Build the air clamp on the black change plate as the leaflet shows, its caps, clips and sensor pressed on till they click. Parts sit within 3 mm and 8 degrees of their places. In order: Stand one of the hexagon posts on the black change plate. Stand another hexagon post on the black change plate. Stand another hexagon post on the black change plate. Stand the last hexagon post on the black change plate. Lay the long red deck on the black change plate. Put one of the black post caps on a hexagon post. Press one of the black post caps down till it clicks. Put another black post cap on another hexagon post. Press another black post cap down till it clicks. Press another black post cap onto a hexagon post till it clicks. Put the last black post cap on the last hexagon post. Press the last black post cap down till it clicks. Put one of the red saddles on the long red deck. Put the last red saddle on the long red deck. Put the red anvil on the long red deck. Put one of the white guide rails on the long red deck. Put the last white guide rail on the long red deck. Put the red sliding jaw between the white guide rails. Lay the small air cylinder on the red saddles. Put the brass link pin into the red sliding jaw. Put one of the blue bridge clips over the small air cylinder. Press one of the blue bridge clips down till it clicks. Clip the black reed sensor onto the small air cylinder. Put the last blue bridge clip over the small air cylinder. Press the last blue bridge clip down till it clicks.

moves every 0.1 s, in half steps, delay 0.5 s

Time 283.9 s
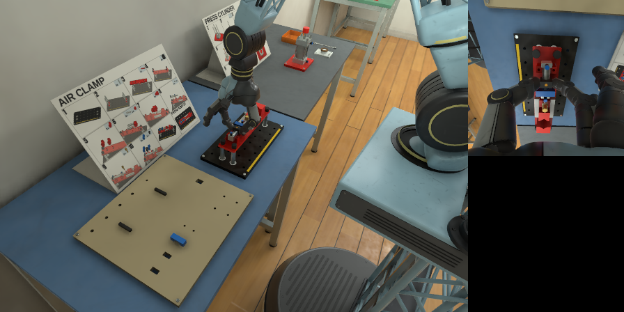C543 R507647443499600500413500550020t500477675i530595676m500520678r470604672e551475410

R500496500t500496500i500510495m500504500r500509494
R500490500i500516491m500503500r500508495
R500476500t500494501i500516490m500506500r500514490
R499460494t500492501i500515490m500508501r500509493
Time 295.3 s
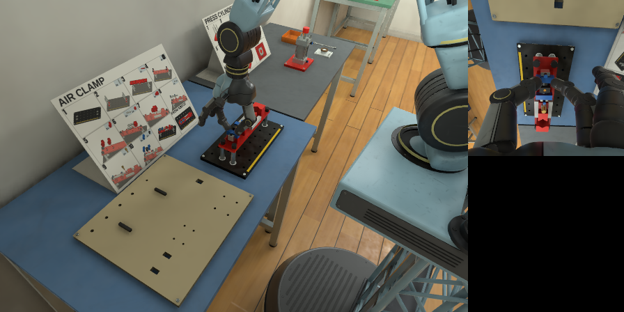C543 R504643438500600499413500549016t500480676i530595676m500519678r470595676e553473405

Rt500490501i500508494m500507501r500509492
Rt500497500i500506495m500502500
R500498500t500498500i500504497m500501500
R500494500t500499500m500502500
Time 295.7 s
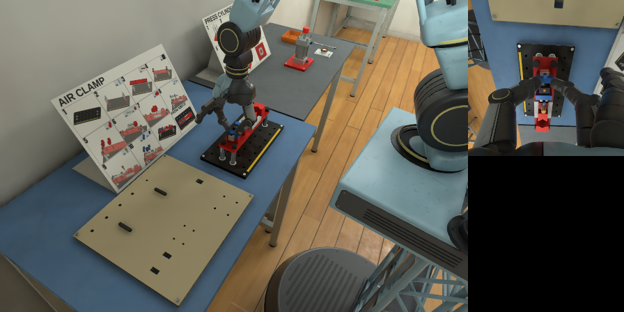C543 R504643437500600499413500549020t500477675i530613666m500521677r470613666e553473405

R502488501
R502470501
R498448499t500498500m500502500
R488418483t500495500m500505500
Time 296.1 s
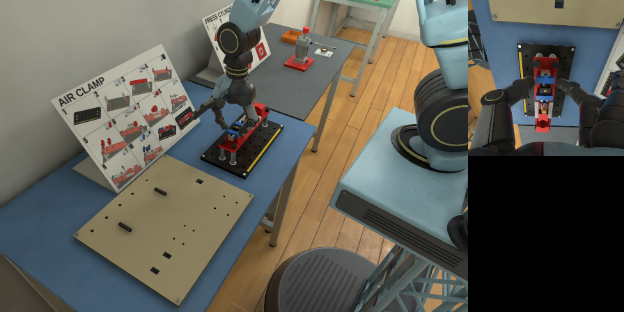C543 R504643437500600499413500549040t500466676i530623659m500530678r470624657e553474405

R475398466t500492500m500508500
R459398444t500489500m500510500
R445408426t500488500m500511500
R437422417t500488500m500511500
